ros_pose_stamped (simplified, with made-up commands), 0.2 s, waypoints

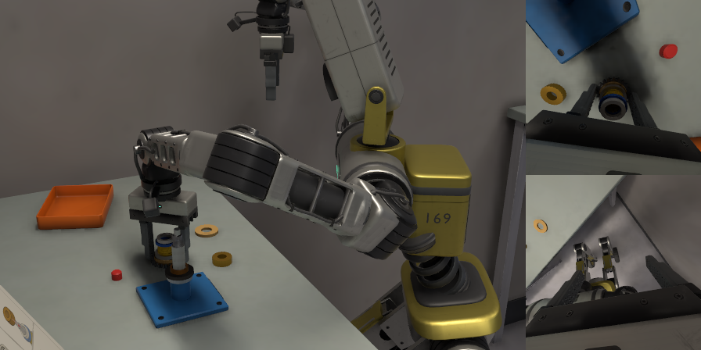R 250 -220 230, 0 0 -100, 0 -100 0, 110. L 420 144 13, 0 0 -100, 97 -23 0, 57. Base. Camera 159 1212 607, 7 -92 -38, -100 -8 -1
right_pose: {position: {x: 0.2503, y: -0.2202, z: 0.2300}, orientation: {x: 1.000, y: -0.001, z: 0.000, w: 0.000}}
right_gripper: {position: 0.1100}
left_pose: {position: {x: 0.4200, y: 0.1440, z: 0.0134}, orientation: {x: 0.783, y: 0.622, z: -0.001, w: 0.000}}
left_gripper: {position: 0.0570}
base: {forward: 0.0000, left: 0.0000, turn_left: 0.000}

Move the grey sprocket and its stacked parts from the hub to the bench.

right_pose: {position: {x: 0.2503, y: -0.2202, z: 0.2301}, orientation: {x: 1.000, y: -0.001, z: 0.000, w: 0.000}}
left_pose: {position: {x: 0.4201, y: 0.1440, z: 0.0124}, orientation: {x: 0.783, y: 0.622, z: -0.001, w: 0.000}}
left_gripper: {position: 0.0710}
base: {forward: 0.0000, left: -0.0001, turn_left: 0.000}
